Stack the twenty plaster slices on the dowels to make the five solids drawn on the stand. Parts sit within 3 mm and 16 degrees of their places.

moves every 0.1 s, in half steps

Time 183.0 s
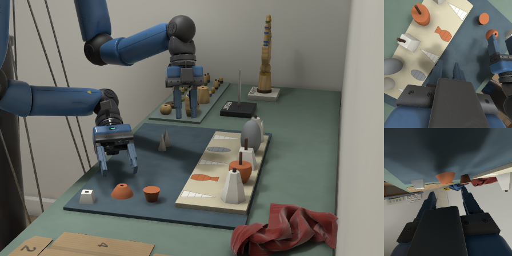C519 R457639581525550417596500529063e380587585 L497618619507593463402500481029e433586687

R496488512
hold
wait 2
R500498500
hold
hold
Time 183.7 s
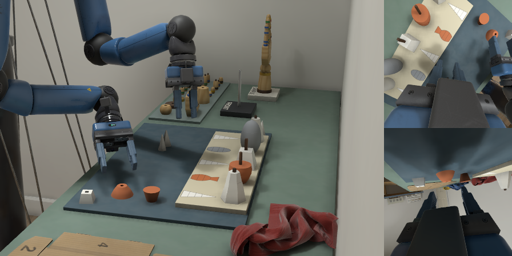C519 R457638582525550417596500529063e380587585 L497618619507593463402500481029e433586687

hold
R499502498503504501500
R498502494506508501500
R501502490510516501500
R500504486514522503500
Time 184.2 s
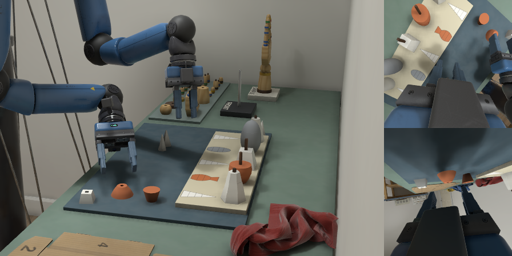C519 R457639580517554418598500520063e381587586 L497618619507593463402500481029e433586687

R501504483517528504500
R500504481518532503500
R500502481519532500500
R500502481519532500500
R501502483521532499500
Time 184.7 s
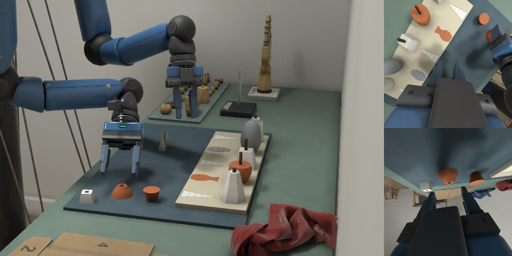C519 R457640575493569428600500491063e385588591 L497618619507593463402500481029e433586687

R503500482519532497500
R503498482518532495500
R503498482518532495500
R503496482519532493500
R504496483519530493500
